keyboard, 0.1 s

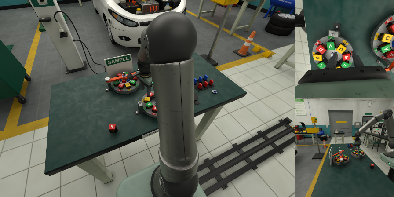R -12 550 539, 0 100 0, -60 0 80, 46. Camera 671, 0 76 66, 100 0 0

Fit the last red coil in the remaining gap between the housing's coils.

> a18 r4 s21 e4
